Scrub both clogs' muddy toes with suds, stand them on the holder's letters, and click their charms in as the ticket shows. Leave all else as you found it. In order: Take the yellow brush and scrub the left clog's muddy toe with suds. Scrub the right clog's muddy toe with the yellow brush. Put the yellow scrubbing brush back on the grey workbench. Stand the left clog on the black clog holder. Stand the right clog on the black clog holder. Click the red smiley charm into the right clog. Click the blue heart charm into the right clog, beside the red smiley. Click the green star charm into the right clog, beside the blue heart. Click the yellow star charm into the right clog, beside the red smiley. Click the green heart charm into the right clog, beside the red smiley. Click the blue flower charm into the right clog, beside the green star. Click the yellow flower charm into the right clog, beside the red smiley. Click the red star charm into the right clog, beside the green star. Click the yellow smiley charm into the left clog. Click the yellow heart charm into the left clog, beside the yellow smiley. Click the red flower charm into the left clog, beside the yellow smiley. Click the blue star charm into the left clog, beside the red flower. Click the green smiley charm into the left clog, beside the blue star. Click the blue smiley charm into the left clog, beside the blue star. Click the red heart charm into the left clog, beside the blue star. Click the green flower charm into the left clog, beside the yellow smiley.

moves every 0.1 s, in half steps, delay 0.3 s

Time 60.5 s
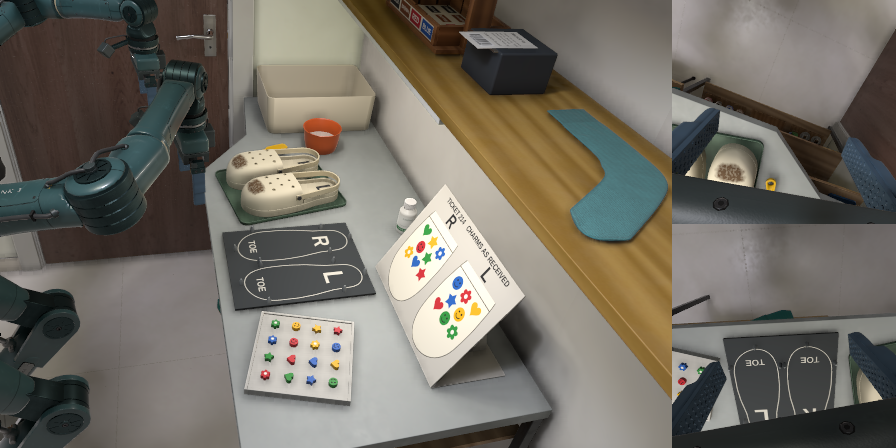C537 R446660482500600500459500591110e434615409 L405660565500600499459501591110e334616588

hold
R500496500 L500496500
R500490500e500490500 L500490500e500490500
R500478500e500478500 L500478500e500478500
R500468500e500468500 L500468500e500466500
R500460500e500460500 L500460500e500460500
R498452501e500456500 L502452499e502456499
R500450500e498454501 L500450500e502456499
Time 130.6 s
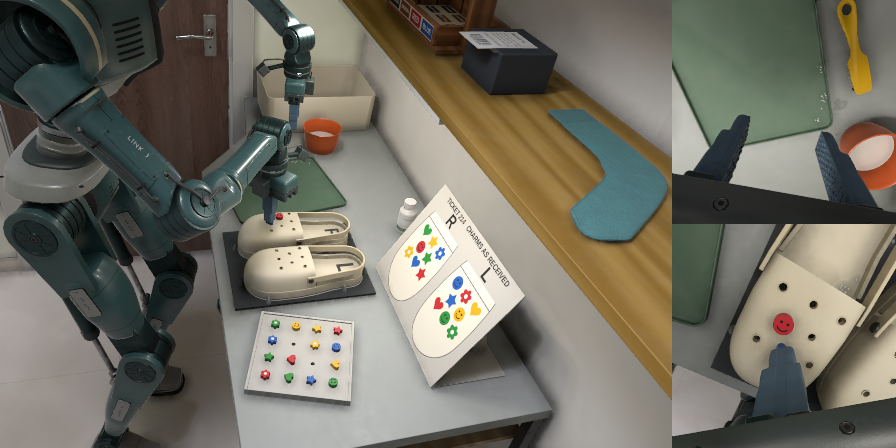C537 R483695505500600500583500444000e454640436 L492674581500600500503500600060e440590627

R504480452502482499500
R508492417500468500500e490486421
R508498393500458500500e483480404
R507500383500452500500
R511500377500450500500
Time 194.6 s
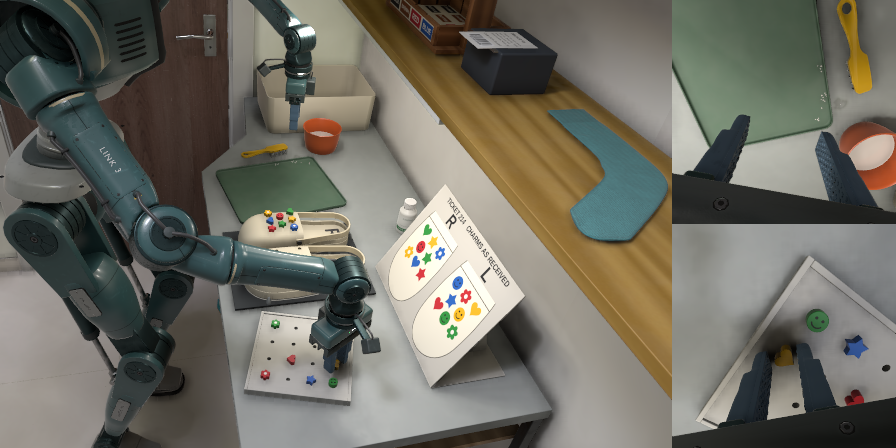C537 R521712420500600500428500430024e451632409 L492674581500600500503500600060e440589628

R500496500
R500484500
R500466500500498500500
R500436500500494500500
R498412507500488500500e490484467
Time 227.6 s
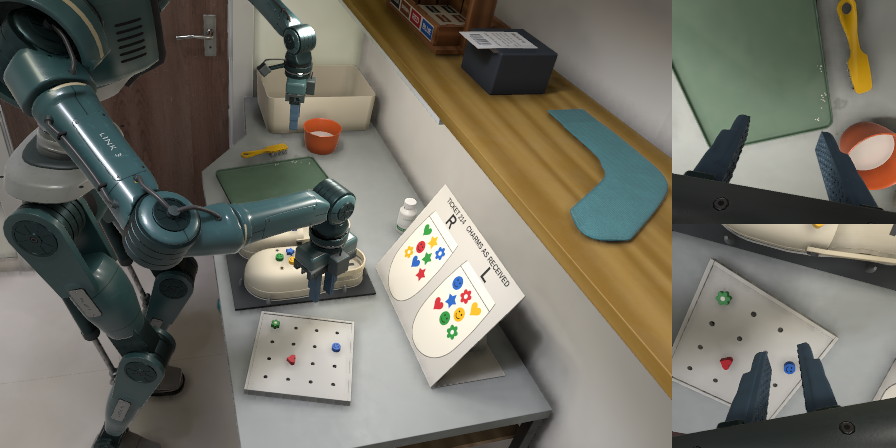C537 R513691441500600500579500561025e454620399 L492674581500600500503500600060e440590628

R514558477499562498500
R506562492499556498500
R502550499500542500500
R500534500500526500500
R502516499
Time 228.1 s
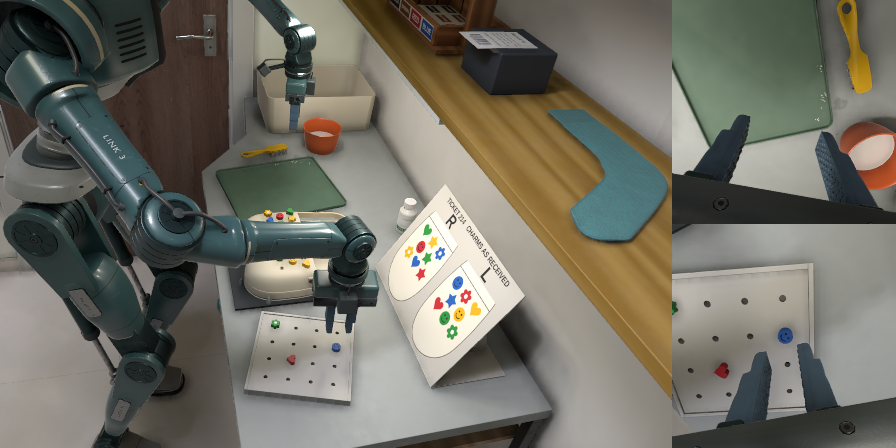C537 R521701430500600500600500503025e455623403 L492674581500600500503500600060e440590628

hold
hold
R498512501500496500500
R498524501500494500500
R498526501500494500500
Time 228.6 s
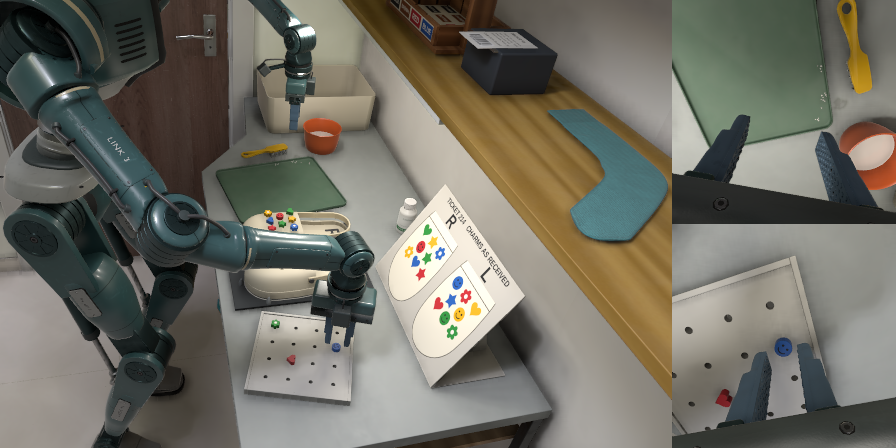C537 R521707430500600500599500486025e455626407 L492674581500600500503500600060e440590628

R500518500
R500510500
R501504502499500498475
hold
hold
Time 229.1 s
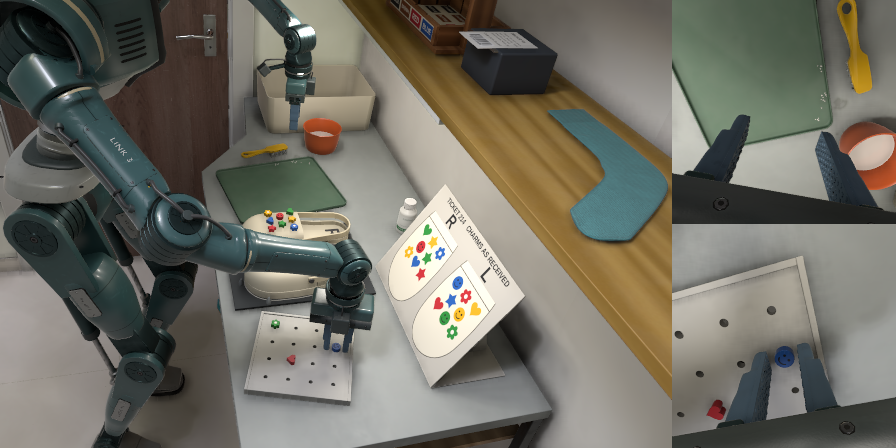C537 R521712430500600500599500490025e456628409 L492674581500600500503500600060e440590628

hold
R502498499
R500484500
R500464500
R498430501501502502500e492482470
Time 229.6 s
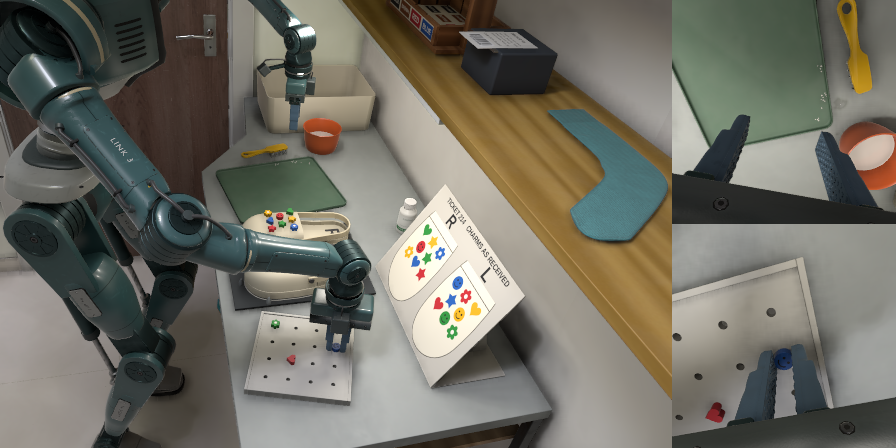C537 R521712430500600499600500490015e456628409 L492674581500600500503500600060e440590628

R497404508501504502500
R483410544
R468432583500504500500
R459466609
R456492620500504503500
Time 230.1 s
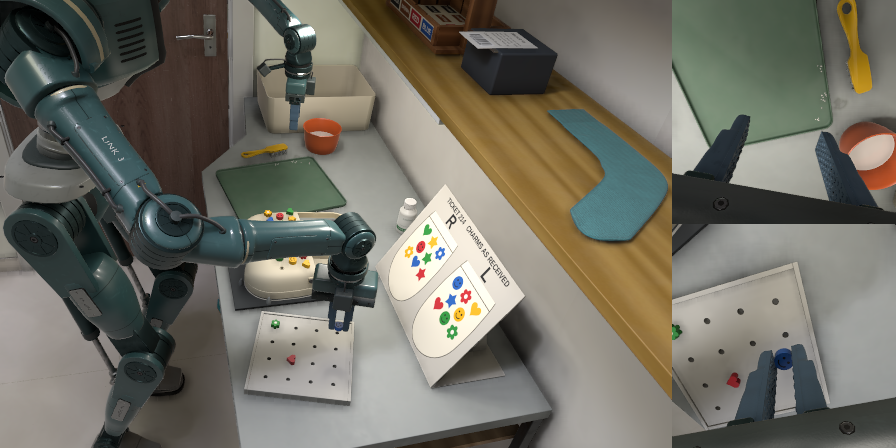C537 R521698431500600500599500488015e454624403 L492674581500600500503500600060e440590628

R454504627500504503500
R455504626500504500500
R456504617
R461504605503502500500e508528562
R473504576
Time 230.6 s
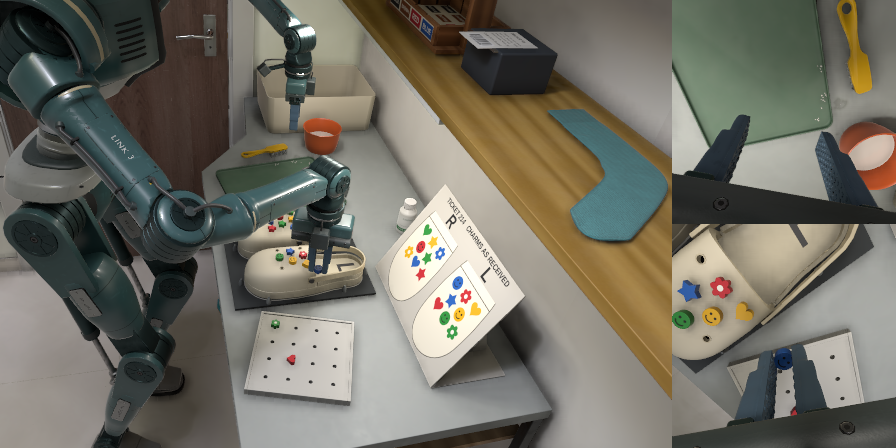C537 R509689463500600499599500485015e457626409 L492674581500600500503500600060e440590628

R482504547500502500500
R491502521
hold
hold
R500510500
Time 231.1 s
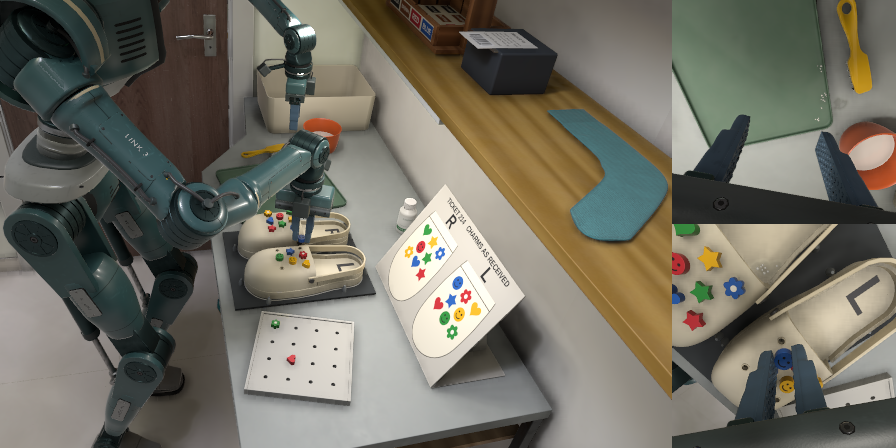C537 R501690484500600500598500482015e459632422 L492674581500600500503500600060e440590628

R501522502
R501524502
R500522500
R500518500
R500514500
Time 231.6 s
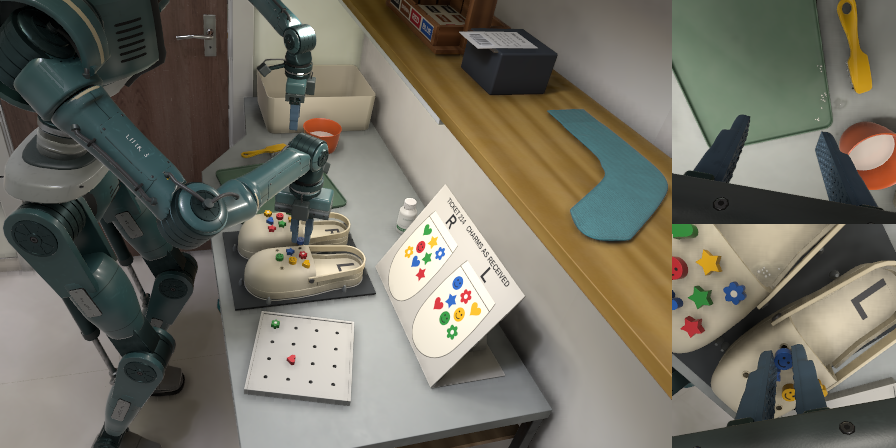C537 R501693485500600499598500483015e459632423 L492674581500600500503500600060e440590628

hold
hold
R500504500500500500510
R500504500500500500506
hold
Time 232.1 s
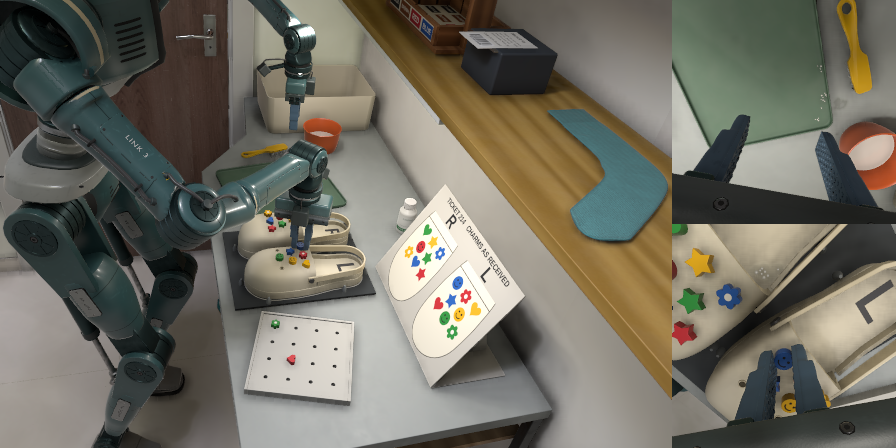C537 R501696485500600500598500483015e458633424 L492674581500600500503500600060e440590628

hold
R500490500
R499476498
R500474497
R502490499
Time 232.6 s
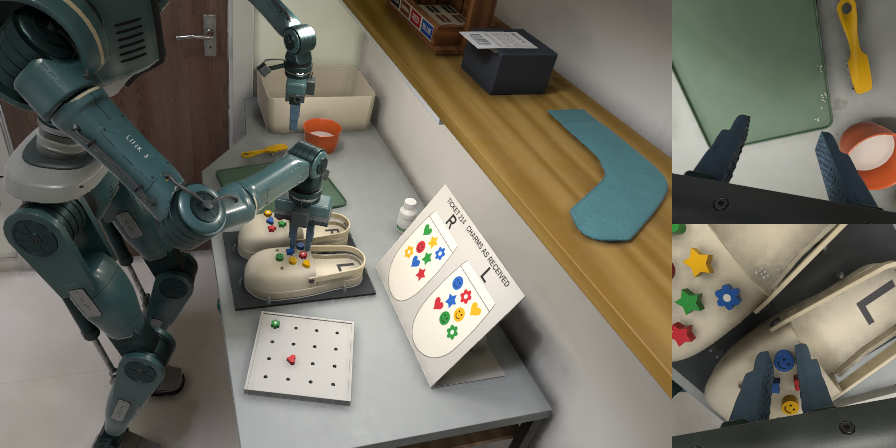C537 R501697485500600499598500483021e458633424 L492674581500600500503500600060e440590628

R500502500
hold
R500502500
R500500500500500500479
R500500500
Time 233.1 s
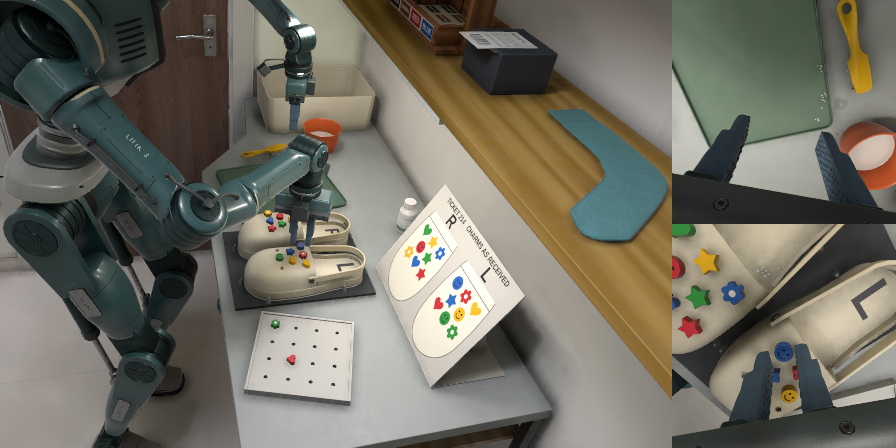C537 R501693485500600500598500483021e459632423 L492674581500600500503500600060e440590628

hold
hold
R500502500
R500514500
R500524500
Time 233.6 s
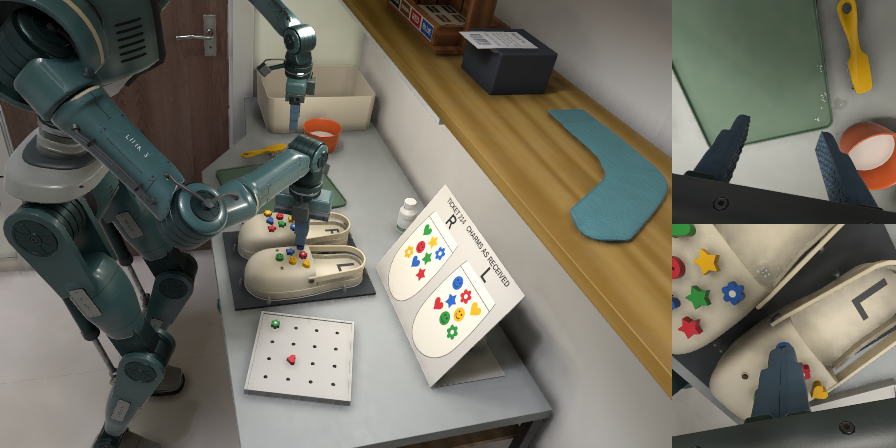C537 R501693485500600500598500483000e459632423 L492674581500600500503500600060e440590628

R500528500
R500538500
R499540498
hold
hold
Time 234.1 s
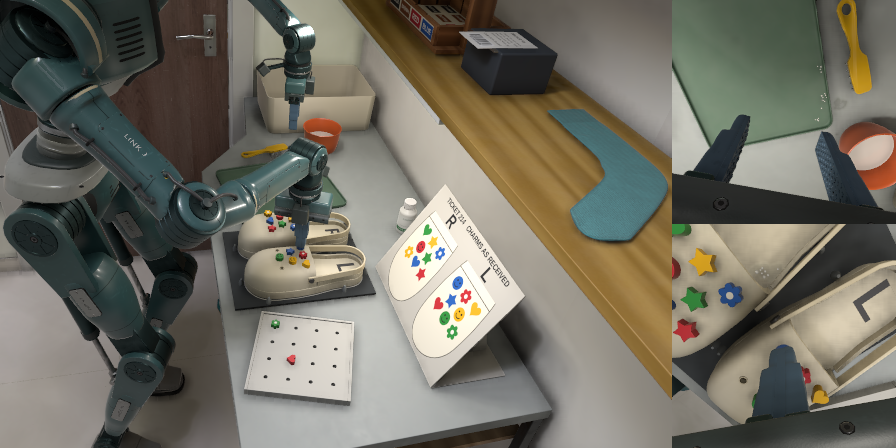C537 R501695485500600500598499483000e458633424 L492673581500600500503500600060e440589628

hold
R499516498
R500496497501500502524
R499480493501498502500
R499470480500494500500
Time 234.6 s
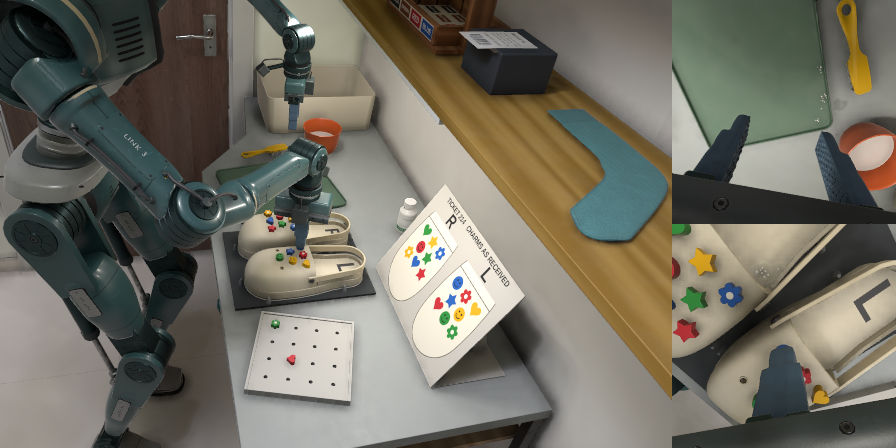C537 R501695485500600499598499483000e459633424 L492674581500600500503500600060e440590627

R500478445500480500500
R500492408502468499500
R499498382502460499500e464478409
R497500371500456500500
R498502369500456500500
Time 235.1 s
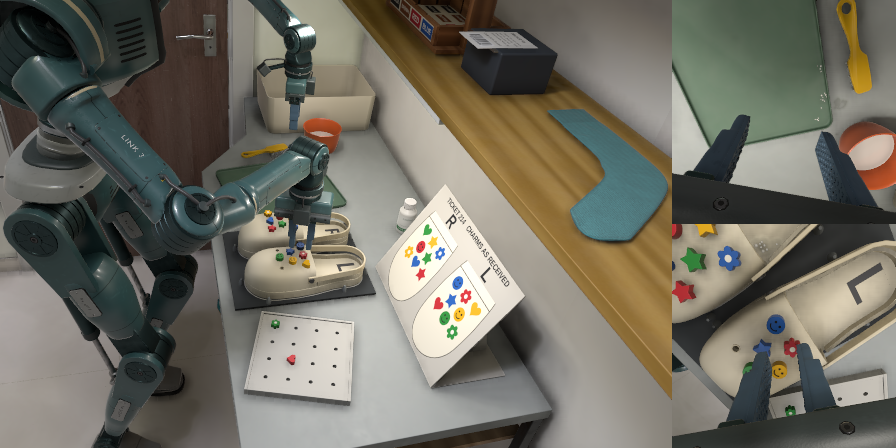C537 R501691476500600500600500493024e458630418 L492674581500600500503500600060e440590628

R498504369498454501500
R500510371498452501500
R499520377500450500500
R497550405500450500500
R499576438500452500500
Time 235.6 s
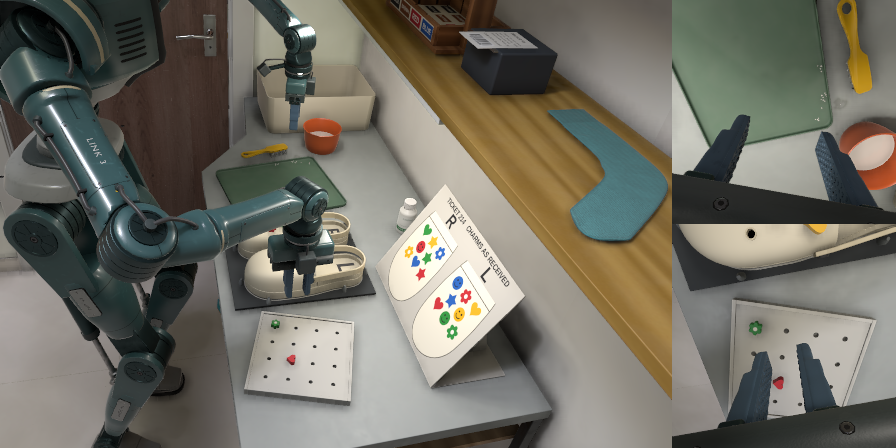C537 R501691441500600500594500534024e447622394 L492674581500600500503500600060e440590628

R501570470500464500500
R501546492499480498500
R500522500499492498500
R498508501
hold
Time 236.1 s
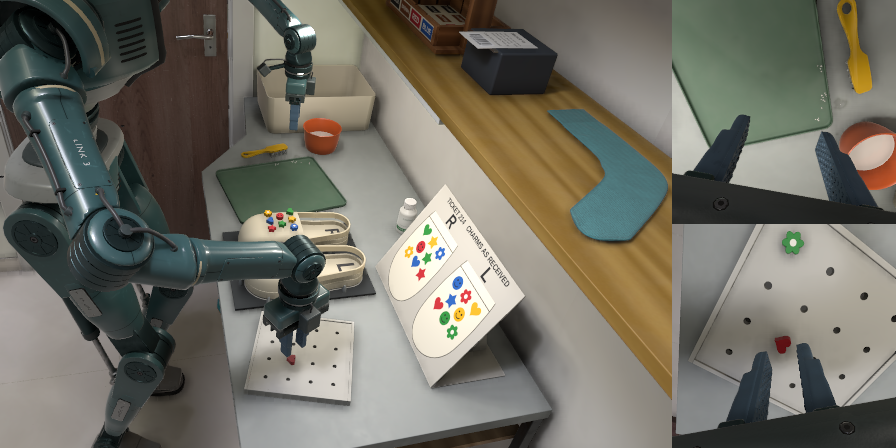C537 R501705422500600500573500568024e441620387 L492674581500600500503500600060e440590628

hold
R500512500500498500500
R500524500
R500524500
R500518500
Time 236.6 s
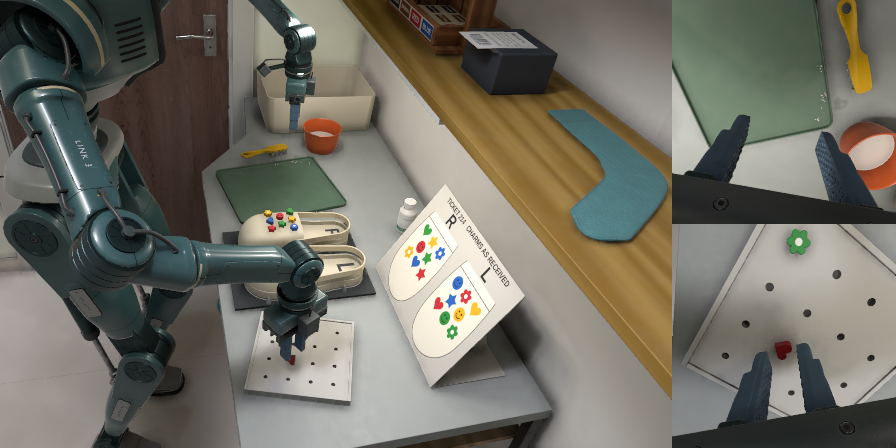C537 R500707422500600500572500569024e441621388 L492674581500600500503500600060e440590628

R500510500
R500504500500500500476
hold
hold
hold
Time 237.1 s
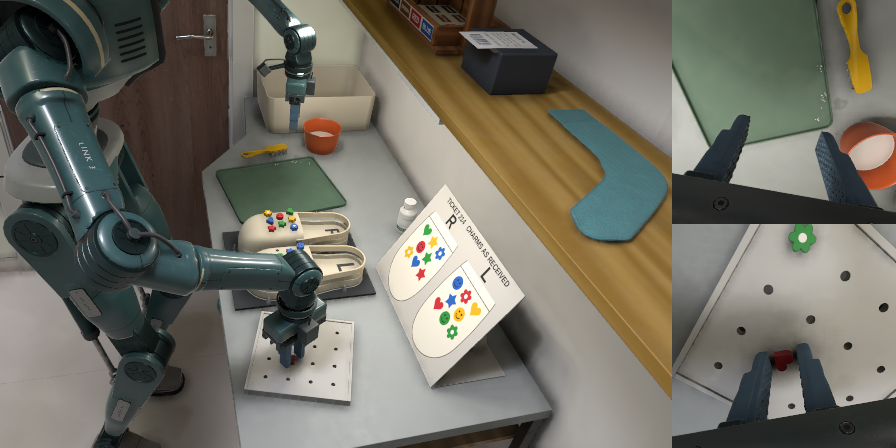C537 R500712422500600500571500570024e442623390 L492674581500600500503500600060e440590628

R500498500
R500484500
R500460500500498500500
R500426500500496500500
R498400513500494500500
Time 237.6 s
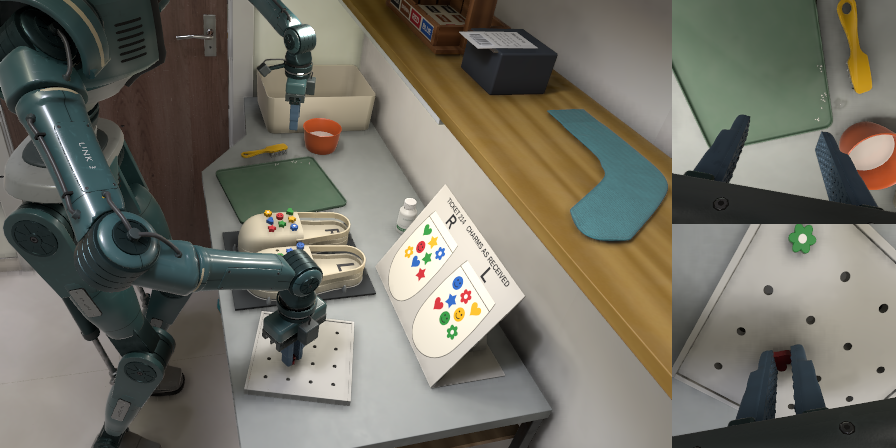C537 R500712422500600500571500570014e442623390 L492674581500600500503500600060e440590628

R490410553500492503500
R482436595500492503500
R478470622500492500500
R477494633500492500500
R476504634500494500500
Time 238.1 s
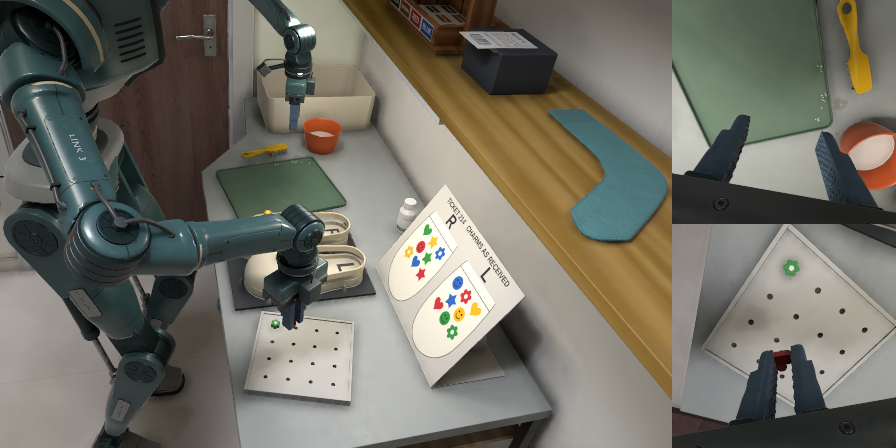C537 R499691430500600500568500574014e442616385 L492674581500600500503500600060e440590628

R476504632500494500500
R476504626500492500500
R480504615502494499500
R485504584503496500500
R491502550
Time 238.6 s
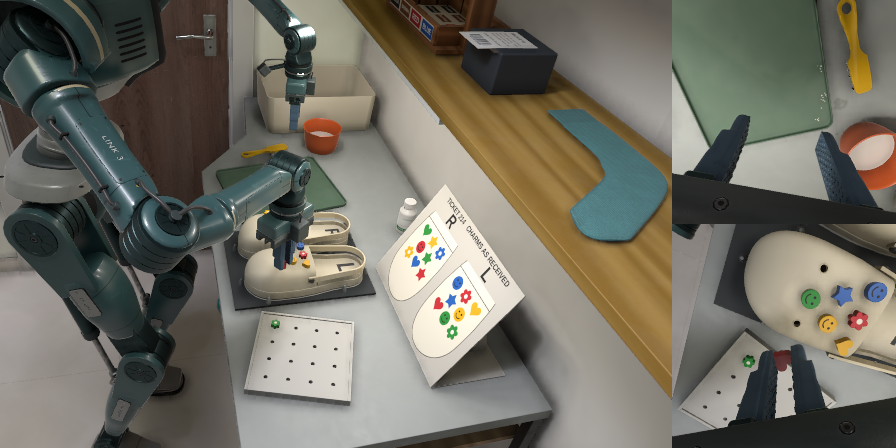C537 R492690465500600499562501578014e453623400 L492674581500600500503500600060e440590628

R495500525500498500500
hold
hold
hold
hold
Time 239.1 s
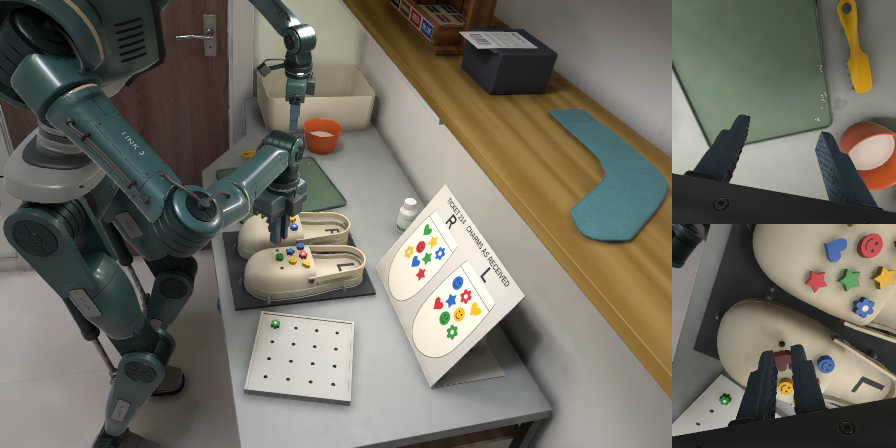C537 R489690482500600500560500580014e459628414 L492674581500600500503500600060e440590628

R500514500
R499524498
R500524497
R502520499
R501518502e492512507
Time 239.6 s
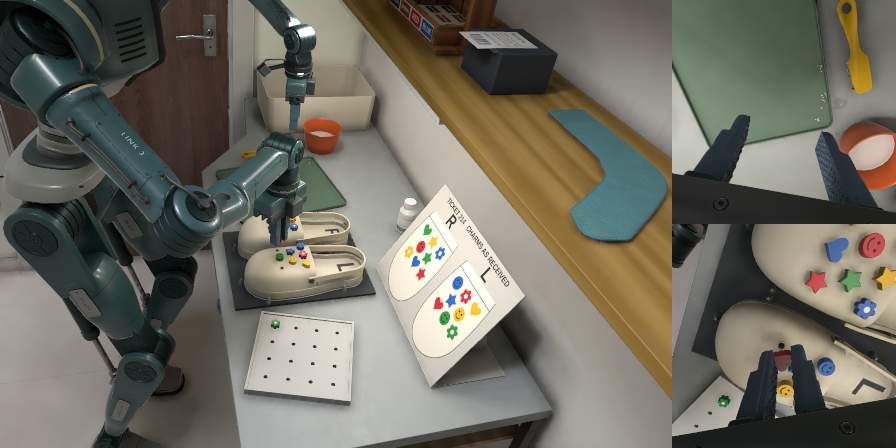C537 R489691482500600500560500580014e459628414 L492674581500600500503500600060e440590628

R500514500
R500508500
hold
hold
R500506500500500500510
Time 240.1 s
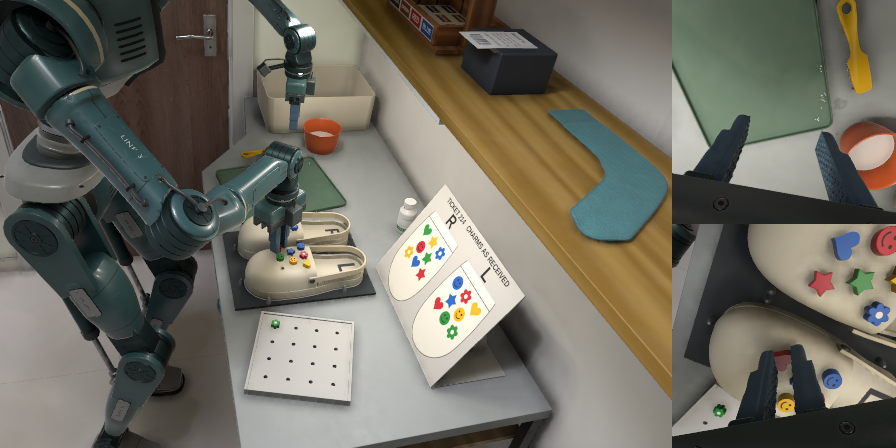C537 R489696482500600500560500580014e457630415 L492674581500600500503500600060e440589628

R500506500500500500506
hold
R500500500
R499490498
R497474497
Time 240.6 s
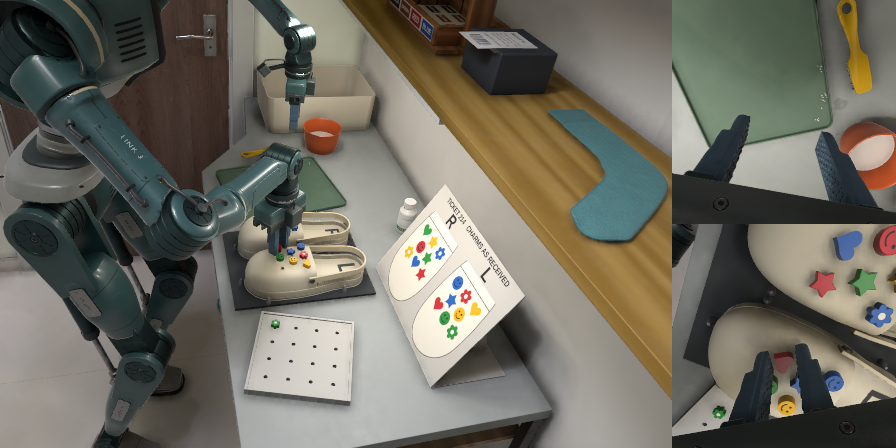C537 R489697482500600500560500580022e457630416 L492674581500600500503500600060e440590628

R499474498
hold
R499502498
R499504498501500502480
hold
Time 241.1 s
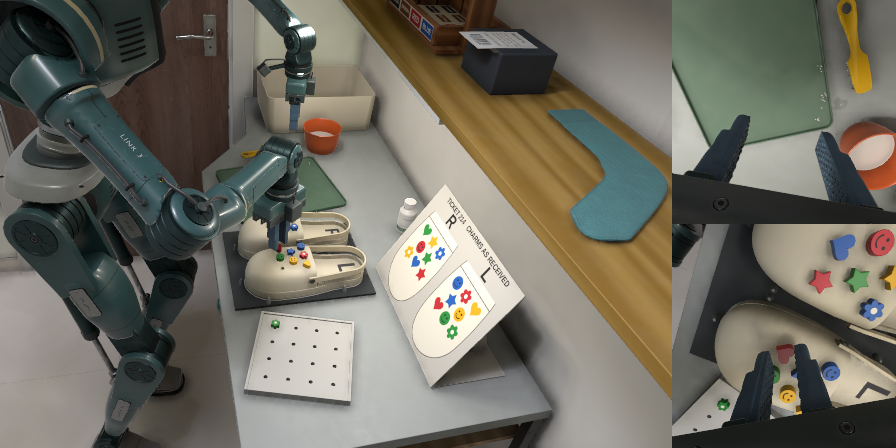C537 R489693481500600500560500580020e457629414 L492674581500600500503500600060e440589628

hold
hold
R500502500
R500512500
R500524500
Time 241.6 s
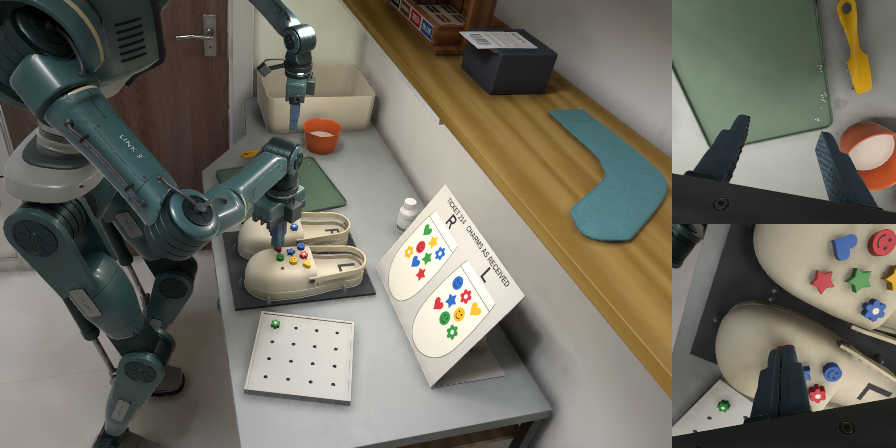C537 R489694481500600500560500580000e457629414 L492674581500600500503500600060e440589628

R501528502
R500538500
R500540500
hold
hold
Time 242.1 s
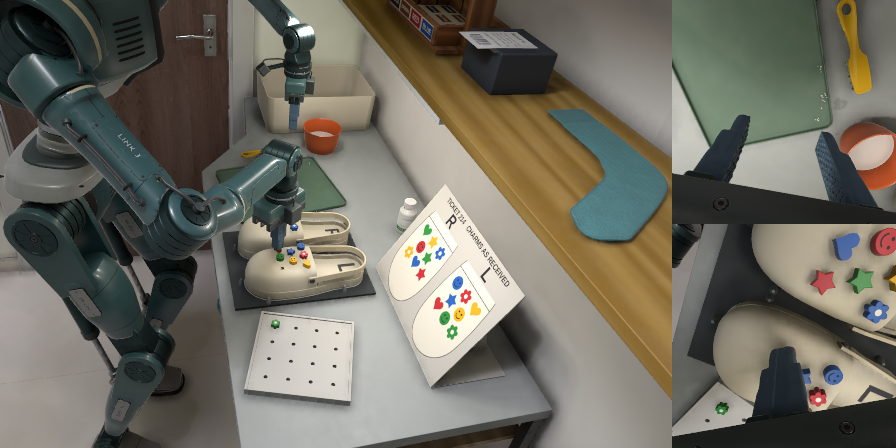C537 R489695481500600500560500580000e457630415 L492673581501600500503500600060e440589627

hold
R500516500
R500496500500500500524
R500482497
R500472487
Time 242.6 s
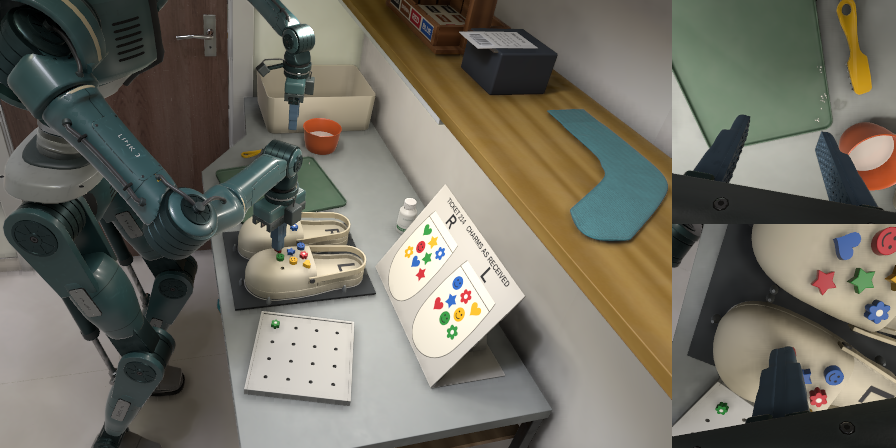C537 R489695481500600500560500580000e457630415 L492674581500600500503500600060e440590627

R502478456
R506490424
R506498400
R505502390500498500500
R505516390
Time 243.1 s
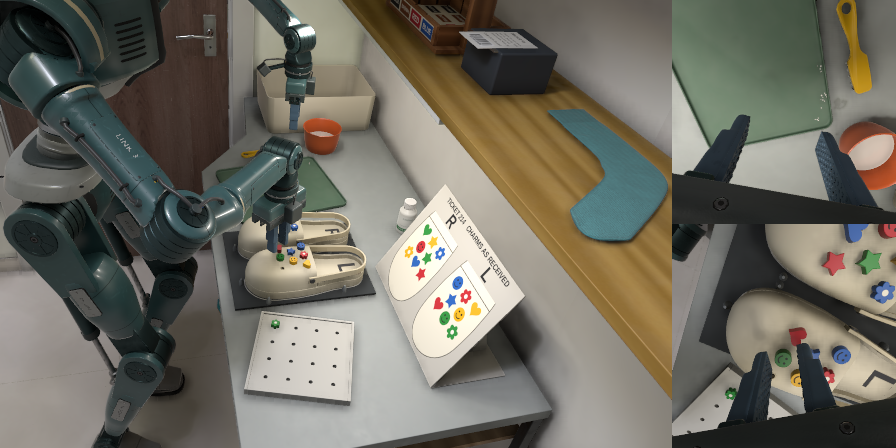C537 R489691475500600500560500580024e457627410 L492674581500600500503500600060e440590628

R506534397500498500500
R506558424
R503572458
R501560483
R500538494
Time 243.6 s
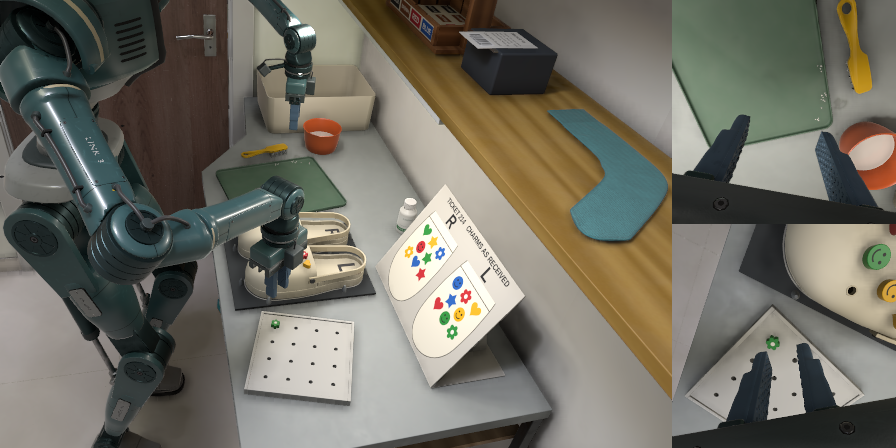C537 R491694448500600500559500581024e446621392 L492674581500600500503500600060e440589628

R500518500
R498506501500498500500
hold
R500500500
R502502499
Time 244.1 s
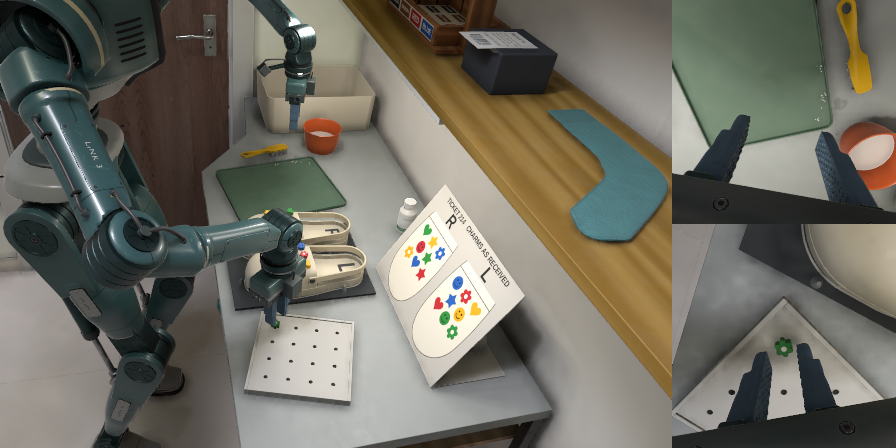C537 R491707443500600500558500581024e444624392 L492674581500600500503500600060e440589628

R500512500
R500524500498500501500
R500526500
R500518500
R500510500
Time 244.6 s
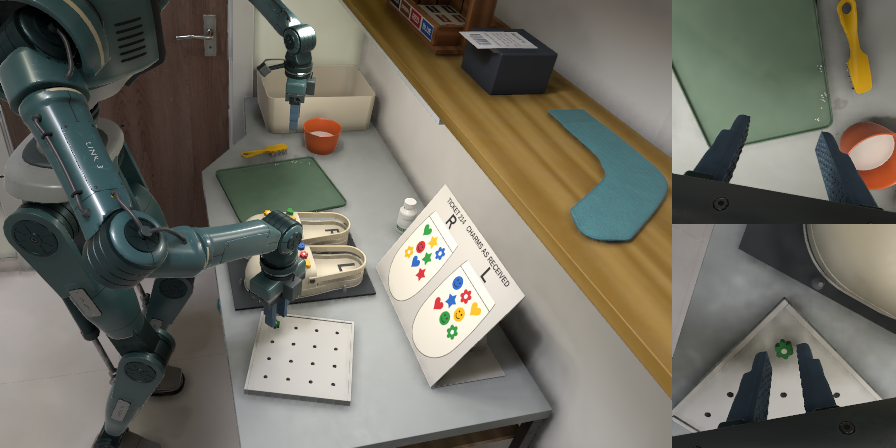C537 R491709443500600500558500582024e444624393 L492674581500600500503500600060e440589628

R500504500500500500476
hold
hold
hold
R500498500
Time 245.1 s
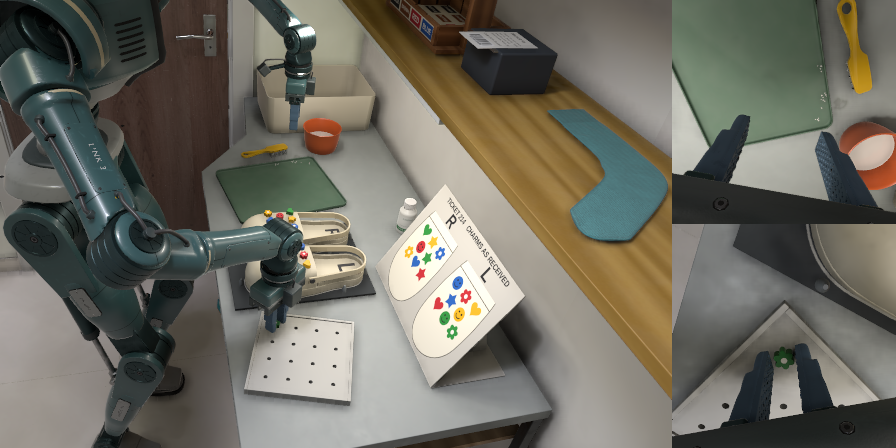C537 R491712443499600499558501582021e444626394 L492674581500600500503500600060e440589628

R500484500500504500500
R500466500500512500500
R500442500500532500500
R500422503500552500500
R500420513500564500500
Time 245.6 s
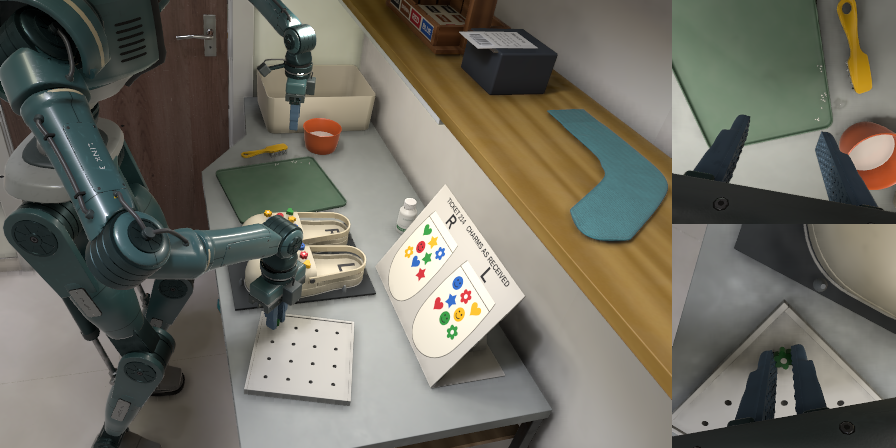C537 R491710443499600499560501580015e444625394 L492674581500600500503500600060e440589628

R501432528500568500500e503502503
R502454551500570500500
R503476571500570500500
R505494583500568500500
R504504584500562500500
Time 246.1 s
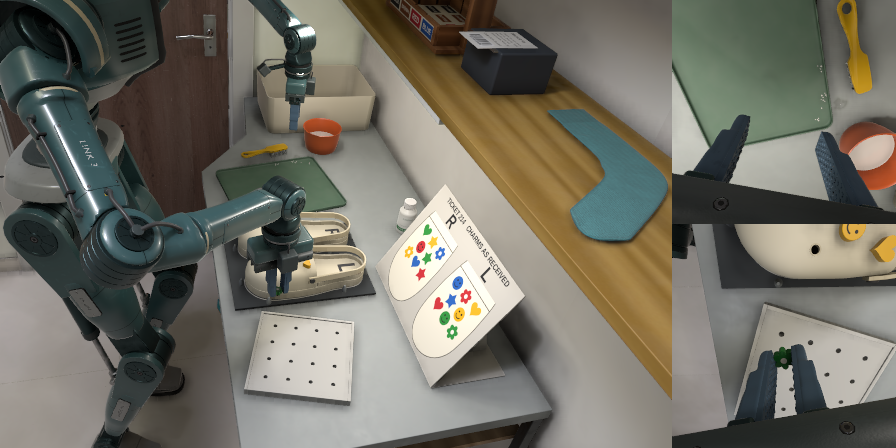C537 R492691447500600500592500539015e444622391 L492674581500600500503500600060e440590628

R502504564500546500500
R501502538500528500500
R502502517502514499500
hold
R500502500500500500500
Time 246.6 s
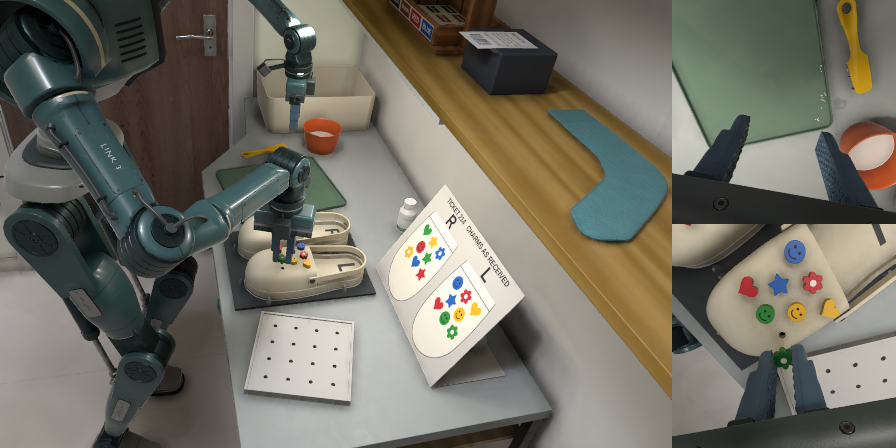C537 R492690466500600499599500489015e450630405 L492674581500600500503500600060e440590628

hold
hold
R500510500
R500522500
R500526500
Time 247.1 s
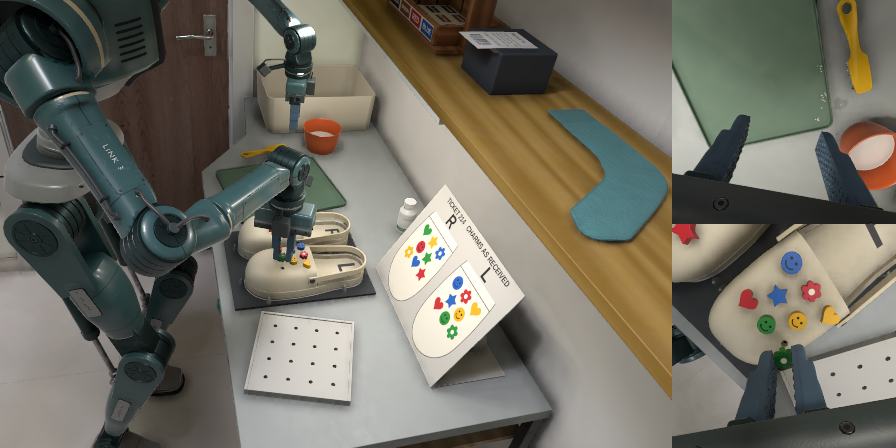C537 R492690468500600500598500482015e450631406 L492674581500600500503500600060e440590628

R500520500
R502516499
R502514499
R500508500
hold
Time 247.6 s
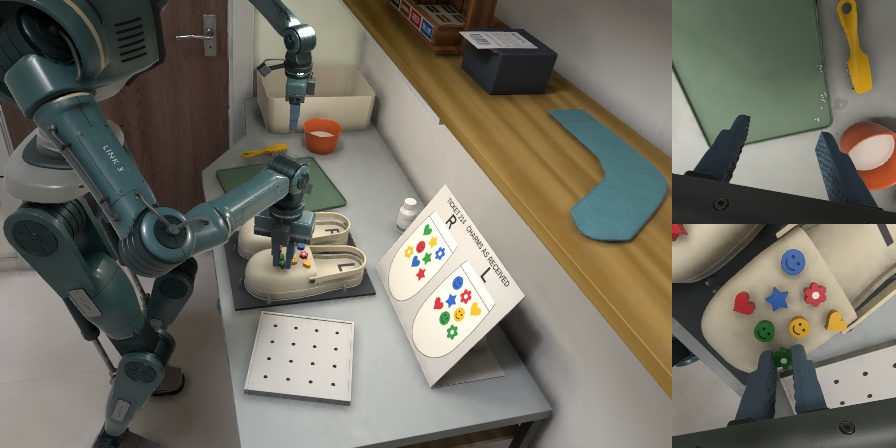C537 R492695468500600500598500483015e450632407 L492674581500600500503500600060e440590628

hold
R500504500498500501510
R500504500498500501506
hold
hold
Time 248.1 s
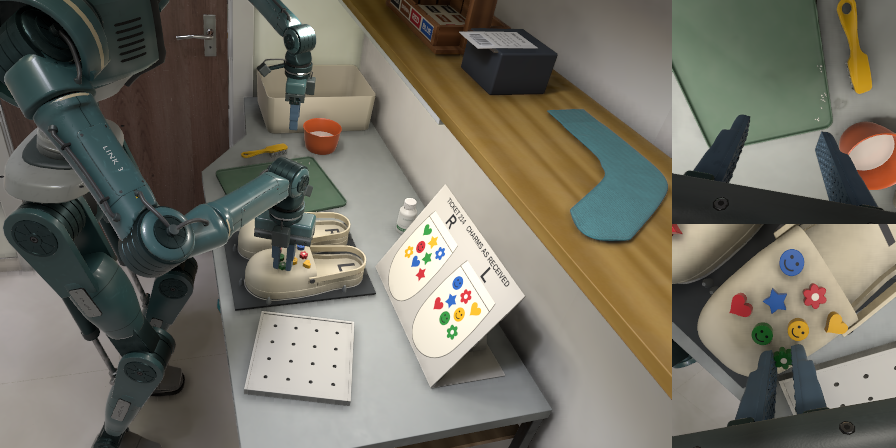C537 R493696468500600500598500483015e449633407 L492674581500600500503500600060e440590628

R499492498
R500476500
R500474500
R500490500
hold
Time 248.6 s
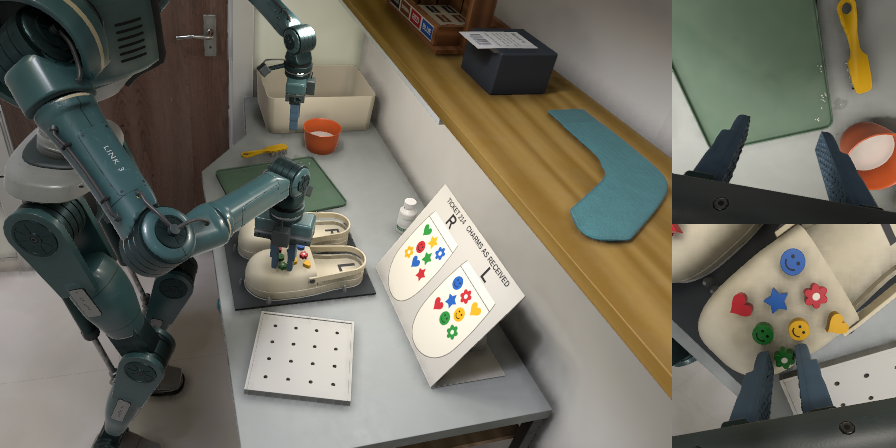C537 R492696468499600499598500483021e450633408 L492674581500600500503500600060e440590628

R501502502500500500479
hold
R500500500
hold
hold
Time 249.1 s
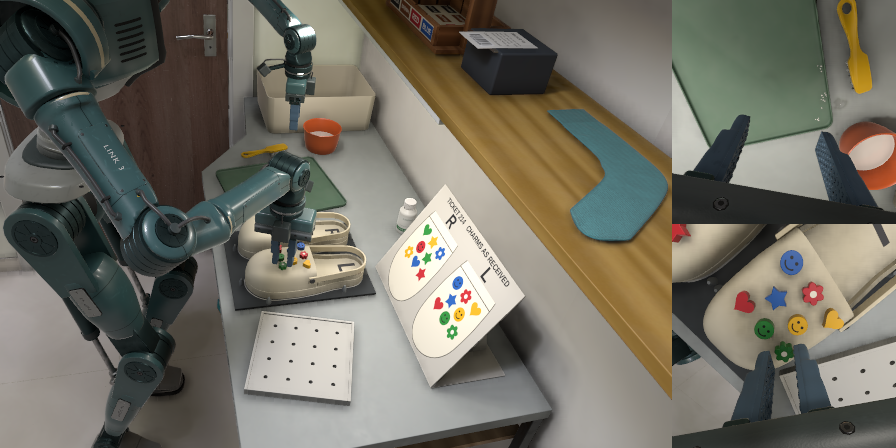C537 R493693468499600499598500483015e450632407 L492674581500600500503500600060e440590628

hold
R500502500
R500514500
R500524500
R500530500
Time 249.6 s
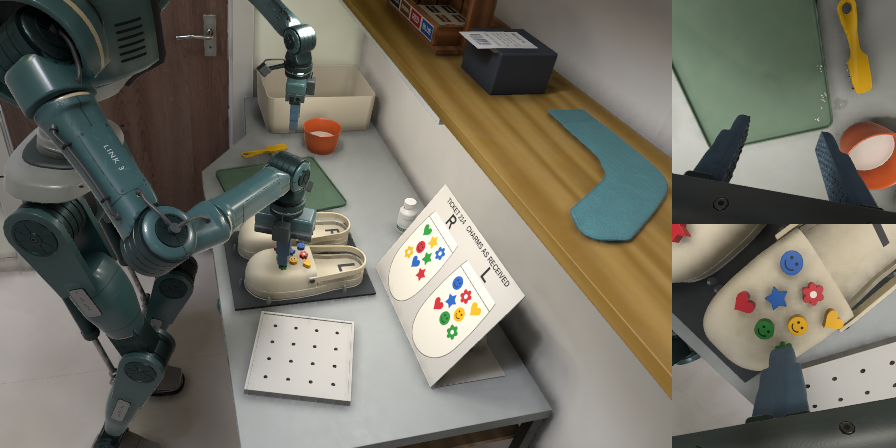C537 R493693468500600499598500483000e450632407 L492674581500600500503500600060e440590628

R500538500
R500540500
hold
R500538500501500502500
hold
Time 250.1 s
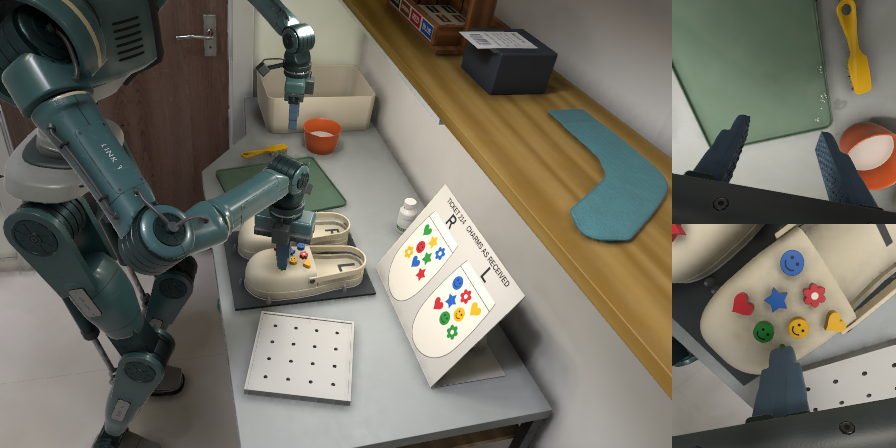C537 R493695468500600499598500483000e450632408 L492673581501600500503500600060e440589627

R500536500
R500516500
R500496500
R500478500
R500460497502500499540
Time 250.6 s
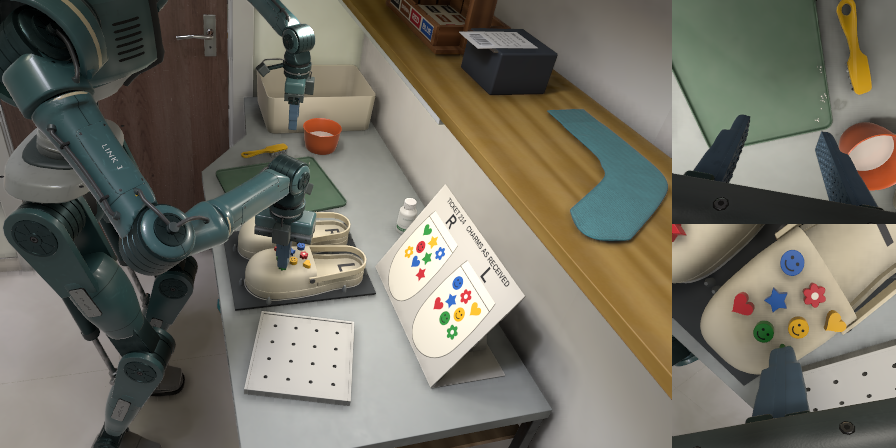C537 R493695468500600499598500483000e450632408 L492674581500600500503500600060e440590627

R496440480502500499540
R493428458500500500540
R489444423500500500540e471470438
R485468394500500500540
R482482381500500500540
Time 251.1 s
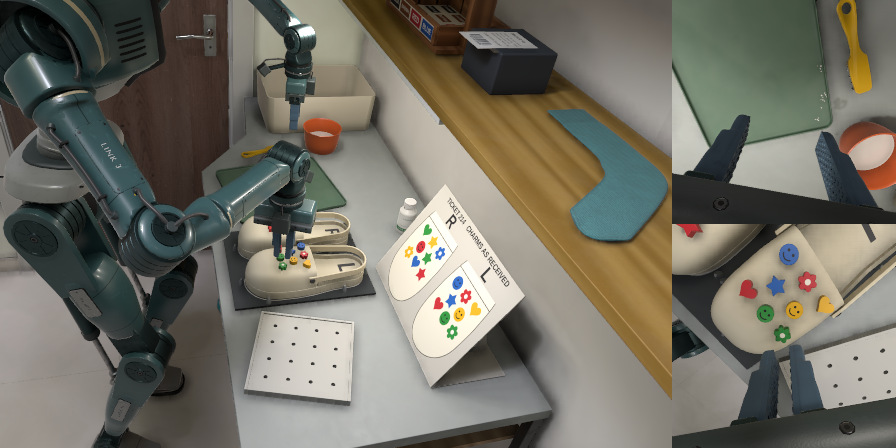C537 R492685465500600500598500483017e451629404 L492674581500600500503500600060e440590628

R483482382
R483482388
R487482395
R489488423
R494494453
